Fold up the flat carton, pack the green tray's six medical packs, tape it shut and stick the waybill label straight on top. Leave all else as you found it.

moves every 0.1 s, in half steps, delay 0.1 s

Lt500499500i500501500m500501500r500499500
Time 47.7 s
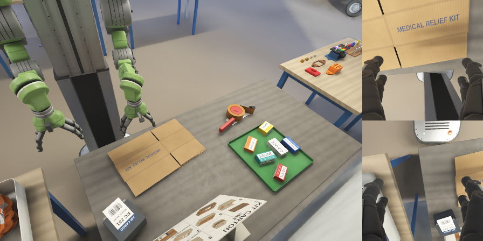C547 R392667370500600500589500545126t518426647i518574647m482574647r482426647e349632427 L461685406500600500411500455126t518574647i518426647m482426647r482574647e436639477

R483500475489496509500t500506500i500494500m500494500r500506500 L526498493499496486500t500494500i500506500m500506500r500494500
R457500434475490525500t500512500i500489500m500489500r500511500 L569498480494492466500t500488500i500512500m500512500r500488500
R439498403462484536500t500511500i500489500m500489500r500511500 L600494469491488451500t500489500i500512500m500512500r500488500
R436492392458482540500t500509499i500489499m500489499r500510499 L608488464489486445500t500491500i500511500m500511500r500489500
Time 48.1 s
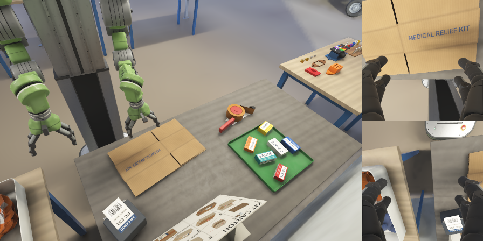C547 R387667361490599489587514548115t518435647i518565647m482565647r482435647e350633426 L470685404515599498413512452114t518565647i518435647m482435647r482565647e436640476

R440482393458480542500t500506500i500489500m500489500r500511500 L606478462489488443500t500494500i500511500m500511500r500489500
R442470393458480544500t500505500i500489500m500489500r500511500 L602468459487490441500t500495500i500511500m500511500r500489500
R447458395458478546500t500505500i500488500m500488500r500512500 L598456457483492441500t500495500i500511500m500511500r500489500
R453446397458478546500t500507500i500489500m500489500r500511500 L591444453481496443500t500493500i500511500m500511500r500489500
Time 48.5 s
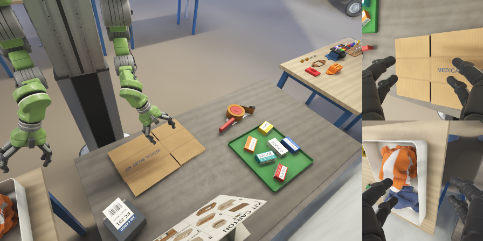C547 R374663338466585460570551550093t518443647i518552647m482552647r482447647e353638422 L492680395551586493428539443092t518557647i518448647m482448647r482552647e438645471

R463436402457476548500t500508500i500489500m500489500r500511500 L583434448479500443500t500492500i500511500m500511500r500489500
R471426404457476550500t500508500i500488500m500488500r500512500 L575426444477502443500t500491500i500512500m500512500r500488500
R485418409459474550500t500509500i500495500m500495500r500505500 L565418439477506443500t500491500i500505500m500505500r500495500
R495412412459474552500t500509500i500495500m500495500r500505500 L554412435477510445500t500491500i500505500m500505500r500495500
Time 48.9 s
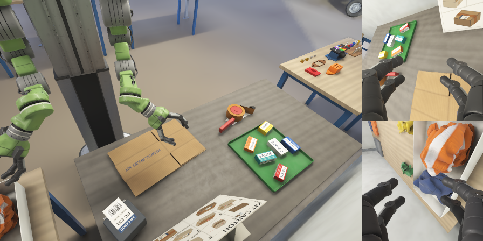C547 R367649317451556433539583540070t518453647i518539647m482539647r482461647e356642418 L510666384579558483446554436069t518547647i518461647m482461647r482539647e439648467

R508406418461472554500t500509500i500497500m500497500r500504500 L540408428477516447500t500492500i500503500m500503500r500497500
R520404425463470554500t500500499i500498500m500498500r500502500 L528406423477520449500t500500499
R534402432463470556500t500508499i500485498m500485498r500514498 L514406419477524451500t500492498i500515497m500515497r500485497
R547406438465470556500t500503500i500499500m500499500r500501500 L500408416478528453500t500497500i500501500m500501500r500499500
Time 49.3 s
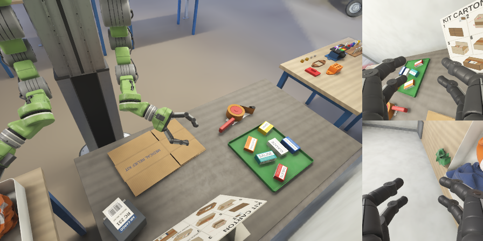C547 R369629300452518414499598521060t518460646i518536647m482536647r482464647e358644414 L518646368592524467460561432059t518540646i518465647m482465647r482535647e441651461

R561410445467468558500t500505500i500501500m500501500 L487414411482532455500t500494500i500506499m500506499r500494499
R573414452469466560500 L477420409484536457500t500499501i500494501m500494501r500506501
R586424461471464563500t500501500 L463428406488542459500
R596434467473464563500 L451438403492546464500
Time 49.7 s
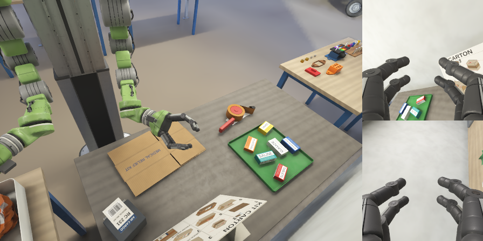C547 R382611288472482406458591496053t518465646i518534647m482534647r482466647e360645410 L515629349584492447464564432049t518534646i518469646m482469646r482531646e442652456

R606448474477464565500 L441452403496548468500
R613460478476462567500 L433464402502550470500
R619478482480462569500 L427480404507552474500
R619496488482462569500 L423496408513554477500
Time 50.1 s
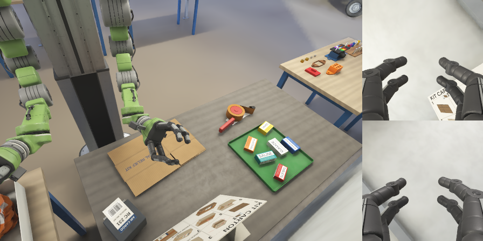C547 R405600282508462408427561469053t518465646i518534647m482534647r482465647e362645405 L503619328559475424459572444052t518534647i518466647m482466647r482534647e444652450

R614512494486462569500 L424514416519554481500
R606530500488462567500 L428528426523550485500
R596542505490462568500 L433540438529548488500
R588560507494464570500 L437556447535546490500
